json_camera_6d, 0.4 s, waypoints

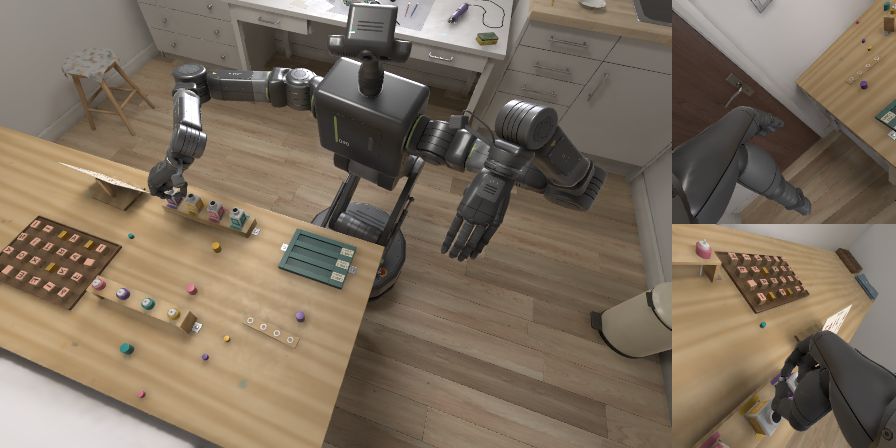R -470 -76 974, -2 55 84, -99 7 -7, 1, tips 18 34 107, 19 55 109, 6 45 63, -10 43 56, -22 42 51. L 246 8 678, -3 55 84, 50 -72 49, 96, tips 15 12 123, 21 -106 124, 4 -106 125, -13 -107 122, -28 -104 102. Base. Camera 901, 2 -55 -84
{"right": {"position": [-0.470, -0.076, 0.974], "rotation": [0.101, 0.835, -0.541, -0.995, 0.072, -0.075], "gripper": 0.001, "thumb": [0.018, 0.034, 0.107], "index": [0.019, 0.055, 0.109], "middle": [0.006, 0.045, 0.063], "ring": [-0.010, 0.043, 0.056], "little": [-0.022, 0.042, 0.051]}, "left": {"position": [0.246, 0.008, 0.678], "rotation": [-0.866, -0.430, 0.254, 0.499, -0.718, 0.485], "gripper": 0.096, "thumb": [0.015, 0.012, 0.123], "index": [0.021, -0.106, 0.124], "middle": [0.004, -0.106, 0.125], "ring": [-0.013, -0.107, 0.122], "little": [-0.028, -0.104, 0.102]}, "base": [0.000, 0.000, 0.000]}

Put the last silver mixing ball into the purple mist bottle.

{"right": {"position": [-0.507, -0.115, 1.005], "rotation": [0.007, 0.837, -0.548, -1.000, -0.007, -0.022], "gripper": 0.000, "thumb": [0.018, 0.039, 0.105], "index": [0.020, 0.049, 0.105], "middle": [0.006, 0.045, 0.063], "ring": [-0.011, 0.043, 0.056], "little": [-0.022, 0.042, 0.051]}, "left": {"position": [0.245, 0.008, 0.678], "rotation": [-0.866, -0.430, 0.254, 0.499, -0.718, 0.485], "gripper": 0.096, "thumb": [0.015, 0.012, 0.123], "index": [0.021, -0.106, 0.124], "middle": [0.004, -0.106, 0.125], "ring": [-0.013, -0.107, 0.122], "little": [-0.028, -0.104, 0.102]}, "base": [0.000, 0.000, 0.000]}
